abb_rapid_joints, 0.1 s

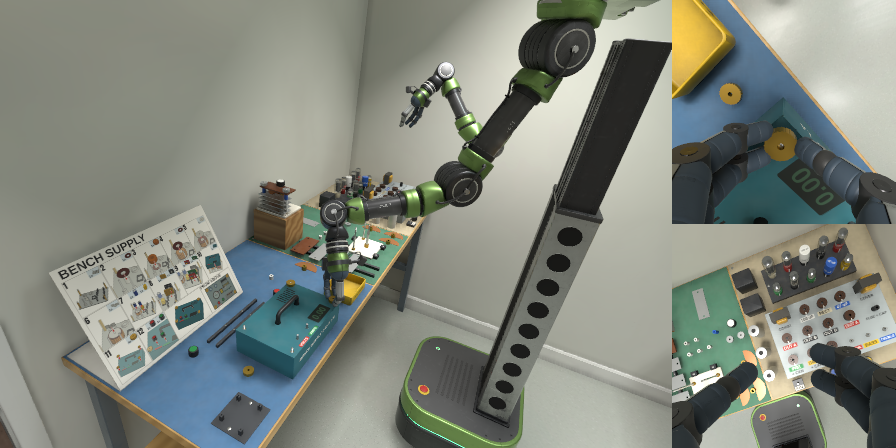R joints 17 12 128 48 -110 110, 534 -266 1243, 37 -4 -93, -26 -96 -6, 42, tips 0 -30 145, 12 29 147, -12 29 146. L joints 34 18 60 -39 -87 -76, 434 540 897, 0 -1 -100, -69 73 -1, 17, tips 0 17 145, 12 -17 146, -12 -17 146. Torso joints 828. Base. Camera 110 1299 1556, 36 -81 -46, -89 -45 9
T_ROB_R: MoveAbsJ [16.7,11.9,127.7,47.6,-109.9,110.0], vmax, fine, tool0;
T_ROB_R: g_MoveTo 41.7;
T_ROB_R: Set_thumb [0.0,-29.9,145.3];
T_ROB_R: Set_index [11.5,29.0,146.9];
T_ROB_R: Set_middle [-11.5,28.8,146.3];
T_ROB_L: MoveAbsJ [34.0,18.4,60.4,-38.8,-87.3,-75.9], vmax, fine, tool0;
T_ROB_L: g_MoveTo 17.0;
T_ROB_L: Set_thumb [0.0,17.0,144.6];
T_ROB_L: Set_index [11.5,-17.2,146.2];
T_ROB_L: Set_middle [-11.5,-16.8,146.1];
Set_torso [827.7];
Set_base [0.0,0.0,0.0];

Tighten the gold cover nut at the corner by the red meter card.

T_ROB_R: g_MoveTo 41.6;
T_ROB_R: Set_thumb [0.0,-30.1,145.3];
T_ROB_R: Set_index [11.5,28.7,146.9];
T_ROB_R: Set_middle [-11.5,28.6,146.2];
T_ROB_L: MoveAbsJ [34.8,10.6,71.0,-38.0,-65.3,-107.4], vmax, fine, tool0;
T_ROB_L: g_MoveTo 2.2;
T_ROB_L: Set_thumb [0.0,7.9,141.4];
T_ROB_L: Set_index [11.5,-10.8,144.4];
T_ROB_L: Set_middle [-11.5,-9.2,143.4];
Set_base [-0.2,0.0,0.0];
